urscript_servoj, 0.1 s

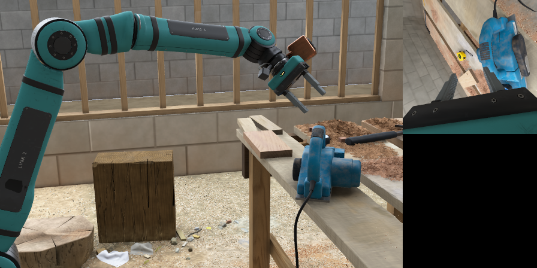R joints -14 17 81 -47 59 -22, 937 69 1007, 56 -51 -66, -54 38 -75, 60. Camera 414 -1227 1293, 16 95 -26, 99 -17 -3
servoj([-0.2369, 0.3036, 1.4121, -0.8131, 1.0284, -0.3807])
rq_move(116)

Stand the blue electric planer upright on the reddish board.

servoj([-0.2685, 0.2878, 1.4664, -0.8525, 1.0837, -0.2651])
